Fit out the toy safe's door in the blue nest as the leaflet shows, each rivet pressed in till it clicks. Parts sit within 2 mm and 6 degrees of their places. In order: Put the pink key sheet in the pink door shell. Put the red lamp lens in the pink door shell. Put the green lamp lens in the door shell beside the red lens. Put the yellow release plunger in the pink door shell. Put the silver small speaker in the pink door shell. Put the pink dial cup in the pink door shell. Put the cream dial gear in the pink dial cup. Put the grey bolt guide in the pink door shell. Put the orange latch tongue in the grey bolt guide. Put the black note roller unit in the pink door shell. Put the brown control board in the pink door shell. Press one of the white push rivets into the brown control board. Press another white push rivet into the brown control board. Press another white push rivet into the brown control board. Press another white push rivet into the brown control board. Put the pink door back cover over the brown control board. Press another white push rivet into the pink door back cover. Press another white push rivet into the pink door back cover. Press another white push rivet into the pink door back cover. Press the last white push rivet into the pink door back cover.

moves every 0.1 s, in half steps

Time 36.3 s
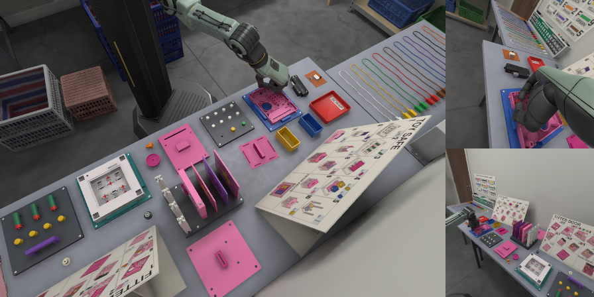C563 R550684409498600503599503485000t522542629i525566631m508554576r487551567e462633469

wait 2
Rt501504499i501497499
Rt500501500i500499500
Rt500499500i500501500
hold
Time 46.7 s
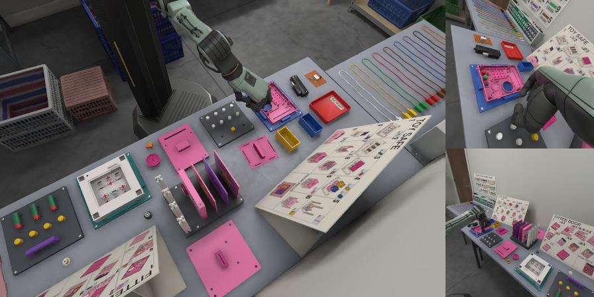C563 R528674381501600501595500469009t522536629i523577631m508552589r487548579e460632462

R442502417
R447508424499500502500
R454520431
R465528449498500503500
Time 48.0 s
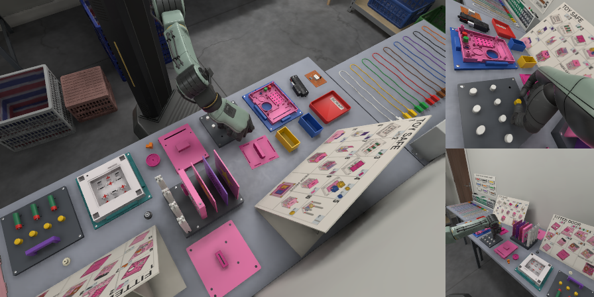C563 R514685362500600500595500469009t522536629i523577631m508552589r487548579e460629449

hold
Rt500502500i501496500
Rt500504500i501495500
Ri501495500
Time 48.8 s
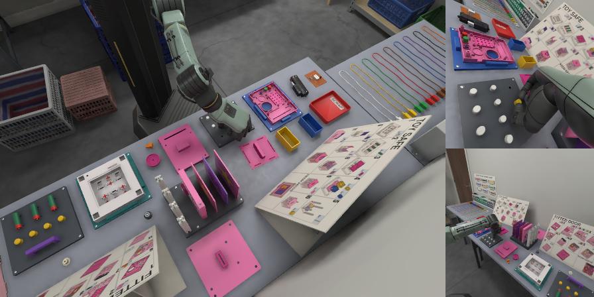C563 R514685362500600500595500469004t522537629i525567631m508552589r487548579e460629449

Ri501495500
Rt500502499i500499499
Rt500505499i500498498m500500498r500500498
Rt501507498i501496497m500499496r500500496
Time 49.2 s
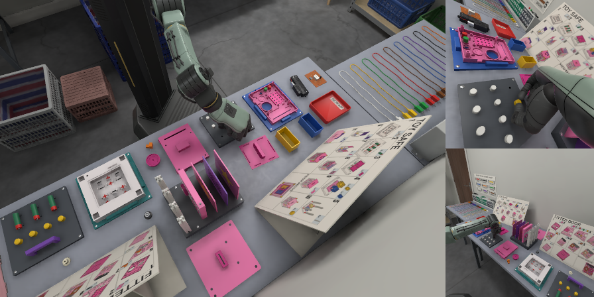C563 R514685362500600500595500469002t522538628i525565630m508552588r487548578e460629449

Rt501504499i501497498
Rt500502499i500498499m500500496r500500496
Rm500500496
Rr500501498
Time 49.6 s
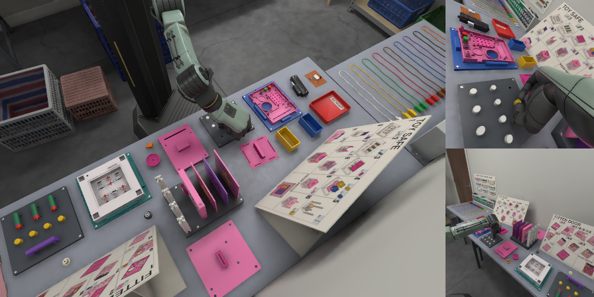C563 R514685362500600500595500469001t522538628i525566630m508552583r487548574e460629449

Rt501504499i501496498m500501498r500501498
hold
R500496500
R500486500
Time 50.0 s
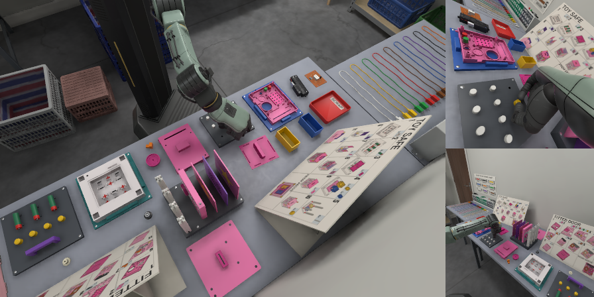C563 R514685362500600500595500469001t523539628i525565630m508553582r487549572e460629449

R504472508t500505499i501495498m500500499r500501500
R511460518t500506498i501494498m500500498r500501499
R524458538m500500497r500501498
R541466560t501508497i501493497m500501497r500501497
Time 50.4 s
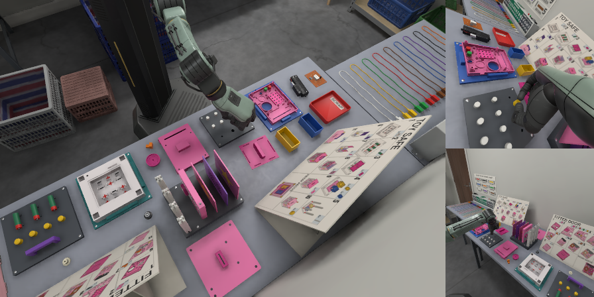C563 R518676368500600500595500469001t522539629i525565631m508553579r487551570e460630452

R549480576
R551488580i501493496m500501498r500501498
R552492578
R552492578
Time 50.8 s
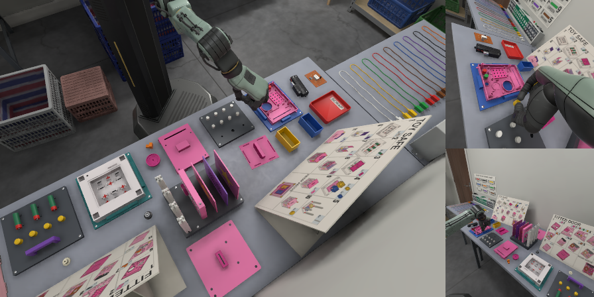C563 R530673386499600500595501469001t522539629i525565631m508554577r487552568e460633463

R551496580
R551504580502498501500
R545516568
R530530547
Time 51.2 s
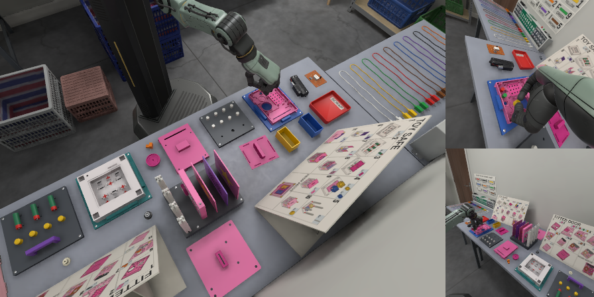C563 R541676401498600500595502470001t522539629i525565631m508554577r487552568e459634471

R517534525
R504528508
R499516502
R500506500
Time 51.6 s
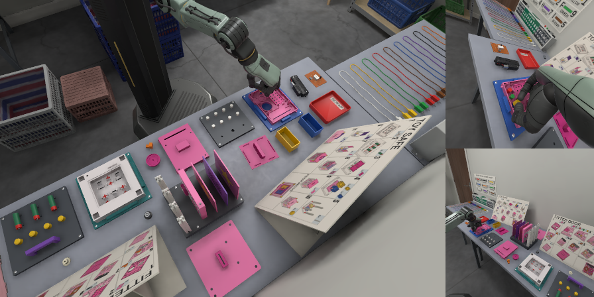C563 R542681404499600500595501470001t522539629i525565631m508554577r487552568e458634473

hold
hold
R498502499
R500504497502502501500
R501508498503502502500
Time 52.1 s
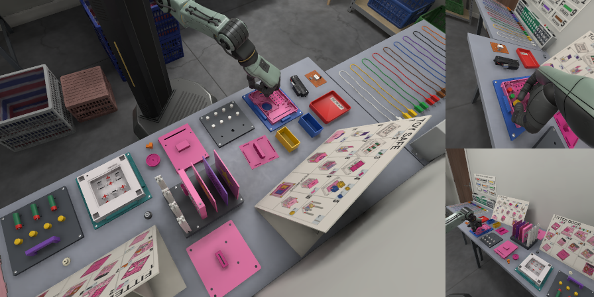C563 R542681403498600501595502469001t522539629i525565631m508554577r487552568e458634473

R501510498502500504500
R500512500
R500510500
R500508500
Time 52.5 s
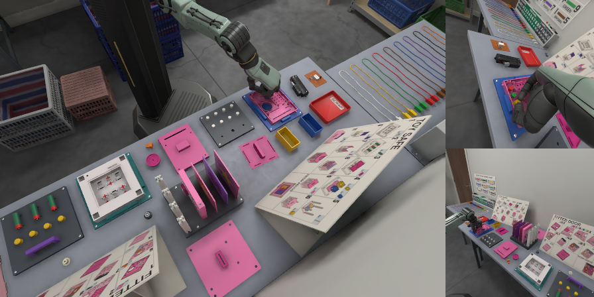C563 R542684403497600502595504469001t522539629i525565631m508554577r487552568e459634472

R500506500
hold
hold
Rt501506497i501494497m500500499
Rt500502499i500498499
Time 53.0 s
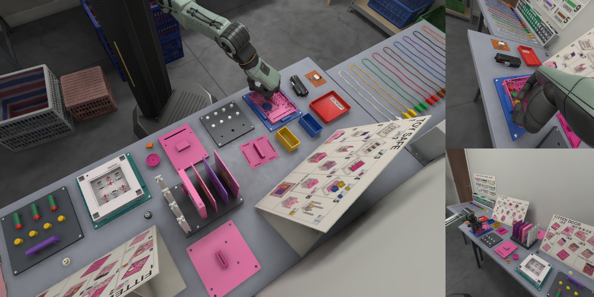C563 R542684403497600502595504469001t522539629i525565631m508554576r487552568e459634472

Rt500499500i500501500m500500501
Rm500500501
Rt500498500i500502500
hold
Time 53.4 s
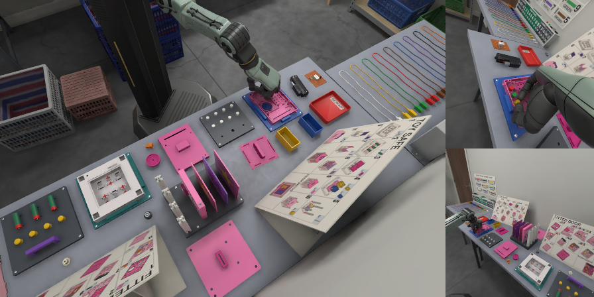C563 R542684403497600502595504469003t522538629i525566631m508554577r487552568e458634472

Rt500496500i500503500
Rt500493501i499507500m500499503r500499503
Ri499508500m500498508r500498507
Rt500496500i499506499m500498509r500497508
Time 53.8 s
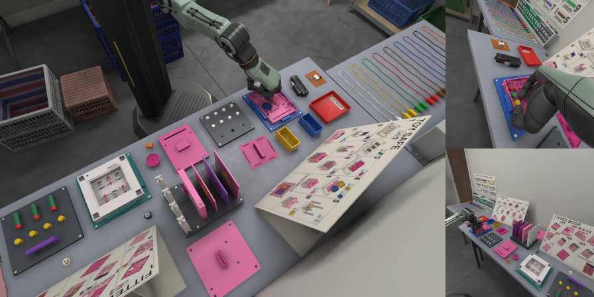C563 R542684403497600502595504469011t522532629i524574631m508552583r487550573e459634472

Rm500500507r500498507
R500498500m500500505r500499505
R500494500t500500499
R500488500t500502500i500499500
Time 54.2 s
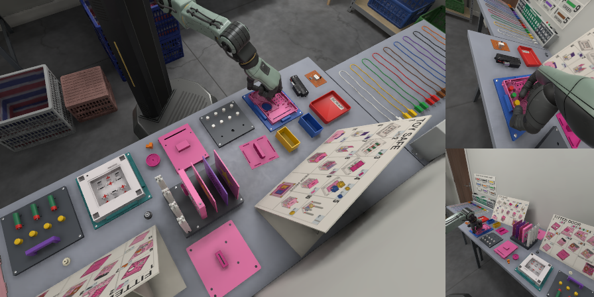C563 R542683403497600502595504469013t522532628i524575630m508552589r487548579e459634472

R500484500t500504500
R500478500t500504500
R500472500t500504500
R500470500t500503500
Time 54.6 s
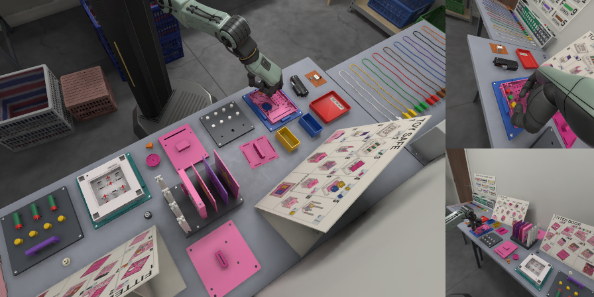C563 R542678403497600502595504469008t522537628i524574630m508552589r487548579e459634472

R500470500
R500482500
hold
hold
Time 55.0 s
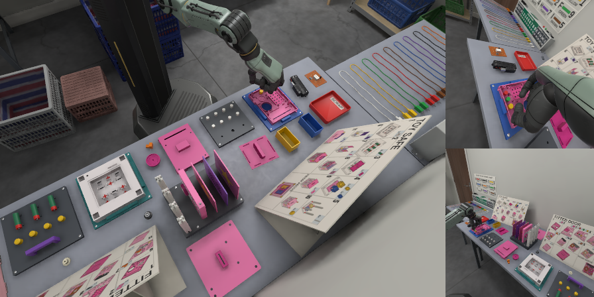C563 R542675403497600502595504469006t522538628i524574630m508552589r487548579e459634471

R503496502500496500500t500498500i500502500
R505492504497490500500
R506490505497484500500
R510486507494478501500
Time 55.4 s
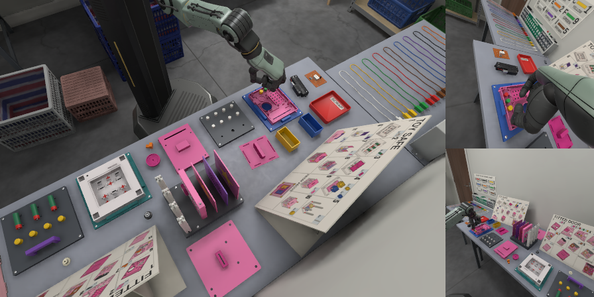C563 R543673404496600499598503478009t522536628i524576630m508552589r487548579e460634470

R510484510493474500500
R510484510494472501500
R511482508494470501500
R511482508493470500500
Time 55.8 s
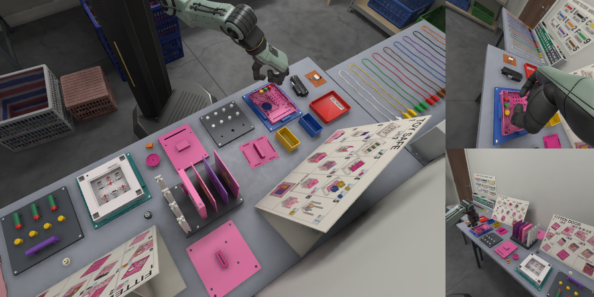C563 R546669406497600493600503501009t522536628i524576630m508552589r487548579e463633468

R510484510494472498500
R508484509494474498500
R507486508496480499500
R506490505497486500500
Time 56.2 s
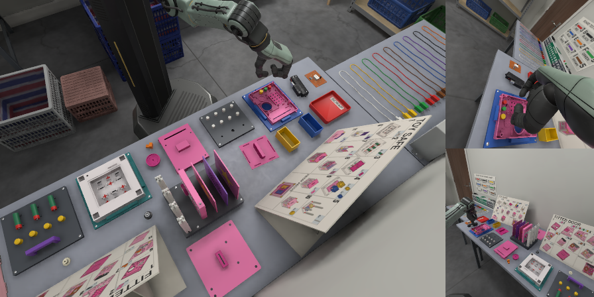C563 R548666407499599488598503518009t522536628i524576630m508552589r487548579e464632466

R503494502498492499500
hold
hold
hold
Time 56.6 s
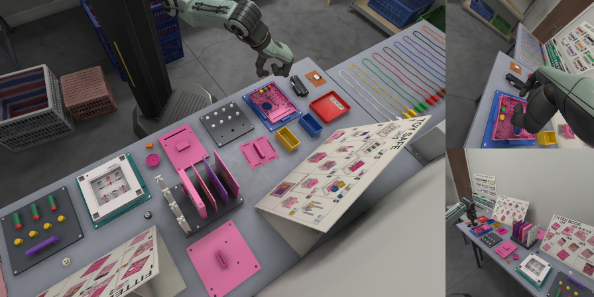C563 R548665407500599487598502520009t522536628i524576630m508552589r487548579e465632465

B500500496
B500500490
B500500484
B500500478
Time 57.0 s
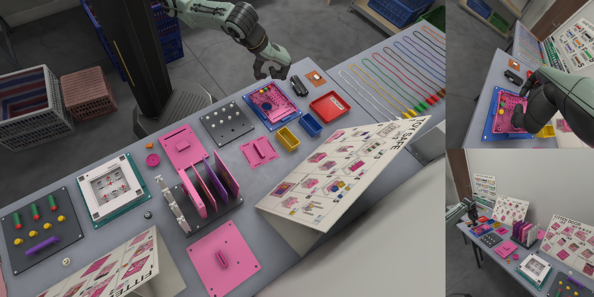C563 R545665403500599487599502517009t522536628i524576630m508552589r487548579e464632464

R498500499 B500500471
B500500465
B500500459
B500500454
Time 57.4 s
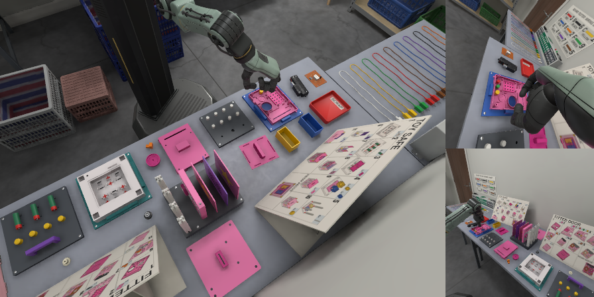C563 R534665391498599488600502505009t522536628i524576630m508552589r487548579e461632461

B500500450
R499500497 B500500446
B500500442
B500500439
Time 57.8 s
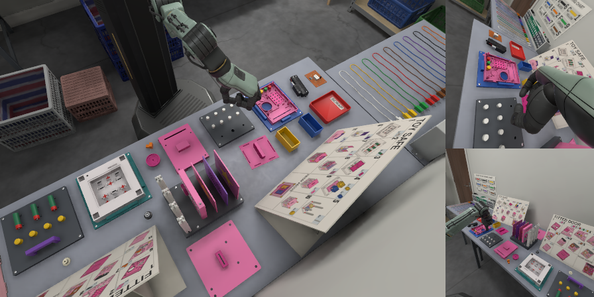C563 R516666374496599488599502488009t522536628i524576630m508552589r487548579e456632456

B500500437
B500500435
B500500434
B500500433
